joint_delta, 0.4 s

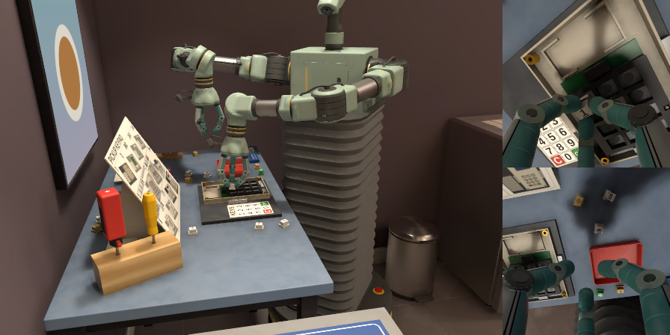R joints 110 67 -98 125 -116 115 20, 377 -326 1048, 0 0 -100, -100 0 0, 31, tips 0 -23 147, 20 12 147, -20 12 146. L joints 85 -10 -94 76 -135 100 -87, 482 -166 920, 17 -4 -98, -80 -58 -12, 14, tips 0 13 146, 13 -8 147, -14 -8 146. Torso joints 385. Base. Camera 1542 537 1446, -80 -48 -35, -50 87 -4

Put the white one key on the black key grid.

R500500500500500500500501t500500500i500500500m500500500 L492491492486497501510486t500499499i491502496m508501497 B500500500
